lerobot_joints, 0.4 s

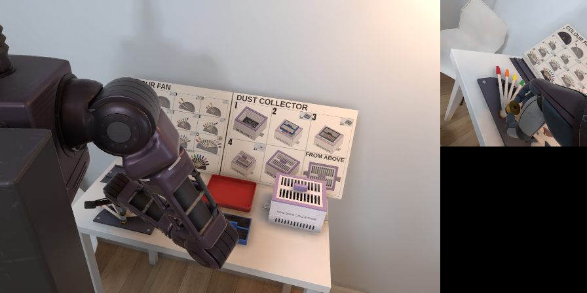R joints -3 30 -48 121 -9 -69 48, 328 -63 38, -1 1 -100, 99 16 0, 10, tips 14 23 91, 15 54 91, 5 37 54, -8 33 48, -18 34 43. Torso joints 787. Base. Camera -359 -264 722, 83 -8 -55, -7 -100 5
{"j1.pos": -3.0, "j2.pos": 29.9, "j3.pos": -47.6, "j4.pos": 120.6, "j5.pos": -8.9, "j6.pos": -69.4, "j7.pos": 48.3, "grip.pos": 12, "thumb_x.pos": 13.6, "thumb_y.pos": 23.0, "thumb_z.pos": 90.6, "index_x.pos": 14.7, "index_y.pos": 53.7, "index_z.pos": 91.2, "middle_x.pos": 5.4, "middle_y.pos": 36.9, "middle_z.pos": 53.6, "ring_x.pos": -8.1, "ring_y.pos": 33.5, "ring_z.pos": 48.4, "little_x.pos": -17.9, "little_y.pos": 34.1, "little_z.pos": 43.5, "t1.pos": 786.7, "forward.pos": 0.0, "left.pos": 0.0, "turn_left.pos": 0.0}

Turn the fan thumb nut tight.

{"j1.pos": -14.5, "j2.pos": 5.5, "j3.pos": -33.2, "j4.pos": 116.6, "j5.pos": -34.6, "j6.pos": -81.1, "j7.pos": 57.4, "grip.pos": 0, "thumb_x.pos": 15.0, "thumb_y.pos": 30.7, "thumb_z.pos": 87.8, "index_x.pos": 15.8, "index_y.pos": 46.5, "index_z.pos": 88.0, "middle_x.pos": 5.4, "middle_y.pos": 37.7, "middle_z.pos": 53.1, "ring_x.pos": -8.0, "ring_y.pos": 35.2, "ring_z.pos": 46.9, "little_x.pos": -17.5, "little_y.pos": 34.0, "little_z.pos": 43.4, "t1.pos": 787.1, "forward.pos": 0.2, "left.pos": -0.1, "turn_left.pos": 0.0}
